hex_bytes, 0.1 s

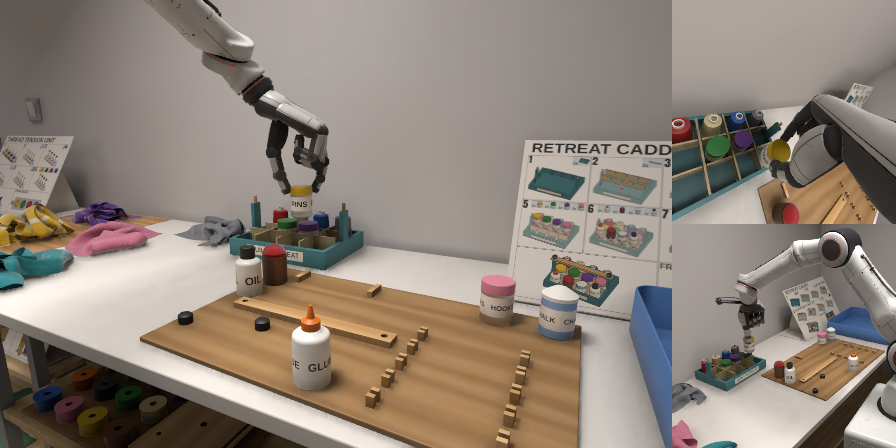R -75 124 887, 0 100 -1, 97 0 24, 24, tips 21 35 176, 22 97 178, 9 64 89, -14 60 80, -31 60 72. Base. Camera 298, 0 23 97, 100 1 0

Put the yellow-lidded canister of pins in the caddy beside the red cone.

90378F7C27FC7F57DFEFF800800800800800800800800800800800800800800800800800800
